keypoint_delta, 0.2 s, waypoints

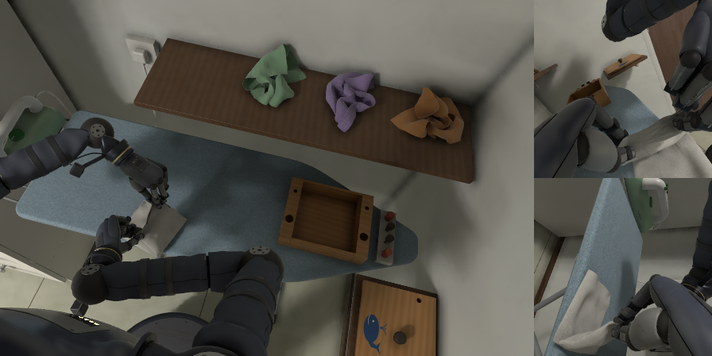R -265 859 290, 48 75 46, -72 4 69, 0, tips 14 36 126, 18 49 125, 7 49 127, -10 43 56, -22 41 51. L -224 860 373, 22 91 -34, -88 33 33, 0, tips 16 -36 125, 19 -51 126, 6 -45 125, -10 -42 56, -22 -42 51. Base. Camera 1833, 6 88 47, 100 -7 0

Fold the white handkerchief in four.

R477513511520491487521496487t504531487i502487495m498486492r500500500l501499500 L478514510520495493519492494t502470487i500515493m498511494r500500500l500500500 B500500500
